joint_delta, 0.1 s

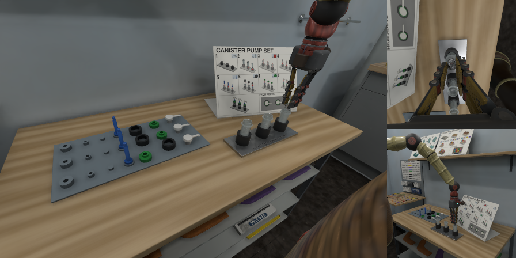R joints 31 41 32 71 0 35 -132, 590 -334 134, 0 0 -100, -98 -19 0, 19. Torso joints 409. Base. Camera 156 201 397, 76 -29 -57, -32 -95 6

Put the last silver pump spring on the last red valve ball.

R500512502493500494500516 B500500500
